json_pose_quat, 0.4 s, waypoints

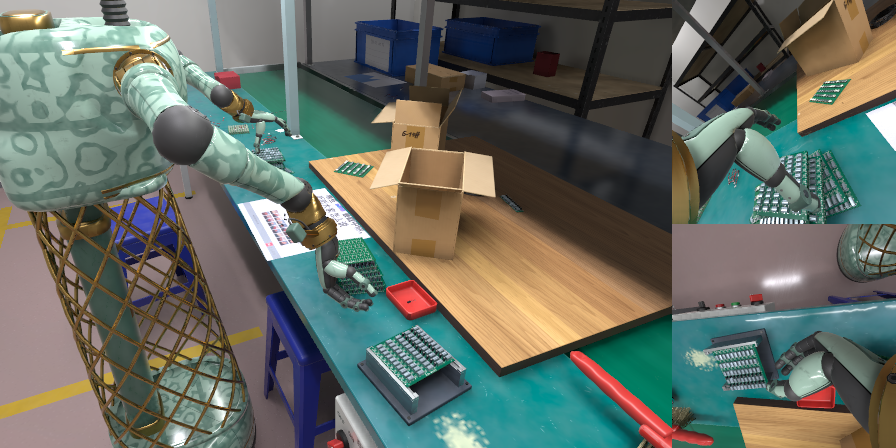R 318 -492 98, 56 -77 -31, -18 25 -95, 18, tips 13 24 105, 18 55 105, 4 55 105. L 399 207 114, 23 -5 -97, -92 -33 -20, 81, tips 12 18 99, 18 -97 100, 4 -98 101. Camera 25 -990 569, 37 78 -50, 90 -43 0
{"right": {"position": [0.318, -0.492, 0.098], "rotation": [0.181, -0.250, 0.769, -0.560], "gripper": 0.018, "thumb": [0.013, 0.024, 0.105], "index": [0.018, 0.055, 0.105], "middle": [0.004, 0.055, 0.105]}, "left": {"position": [0.399, 0.207, 0.114], "rotation": [0.047, -0.809, 0.575, -0.109], "gripper": 0.081, "thumb": [0.012, 0.018, 0.099], "index": [0.018, -0.097, 0.100], "middle": [0.004, -0.098, 0.101]}}

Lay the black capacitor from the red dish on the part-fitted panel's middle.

{"right": {"rotation": [0.180, -0.251, 0.764, -0.566], "gripper": 0.035, "thumb": [0.013, 0.004, 0.107], "index": [0.016, 0.077, 0.107], "middle": [0.005, 0.039, 0.086]}, "left": {"position": [0.399, 0.208, 0.114], "rotation": [0.046, -0.809, 0.575, -0.109]}}
